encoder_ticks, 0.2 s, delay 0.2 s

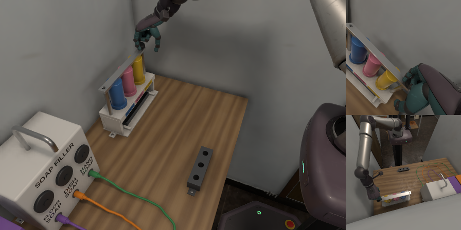R joints 46 68 39 52 -12 39 -43, 715 -269 240, 0 1 -100, 97 23 0, 31, tips 15 16 124, 15 80 126, 7 44 74, -10 40 66, -21 39 60. Torso joints 820. Base. Camera 309 440 735, 27 -63 -73, -92 -39 0
2569,2821,2493,2644,1907,2493,1564,31,15,16,124,15,80,126,7,44,74,-10,40,66,-21,39,60,820,0,0,2048

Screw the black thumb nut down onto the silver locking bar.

2548,2840,2487,2595,1905,2511,1569,32,15,16,124,14,81,126,7,44,74,-10,40,66,-21,39,59,820,0,0,2048
